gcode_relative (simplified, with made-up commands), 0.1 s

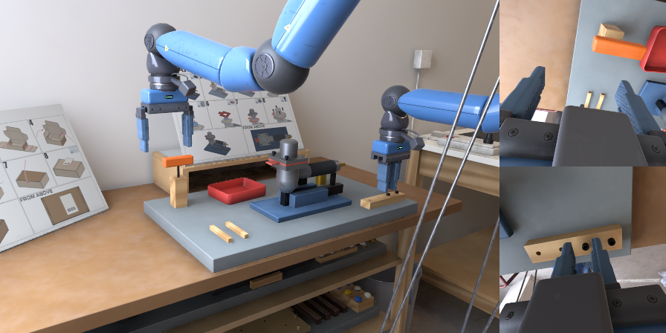R 370 -179 74, 0 0 -100, -3 -100 0, 24. L 589 343 203, 0 0 -100, -3 -100 0, 94. Base. Camera -310 746 419, 79 -56 -27, -57 -82 2

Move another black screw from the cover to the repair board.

T1 G91 G1 X2.8 Y13.0 Z14.6 A0.0 B0.0 C-2.2 S23.9
